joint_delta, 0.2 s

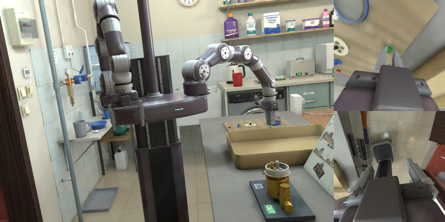R joints -6 -8 32 123 0 33 6, 309 -160 1133, 0 0 -100, 0 -100 0, 94. L joints 114 65 20 53 1 42 -18, -145 659 918, 1 0 -100, 99 10 1, 22. Torso joints 851. Base. Camera 1437 -213 1394, -96 17 -20, 20 97 -11

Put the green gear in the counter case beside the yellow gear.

L500518500489500492500500 B500500500
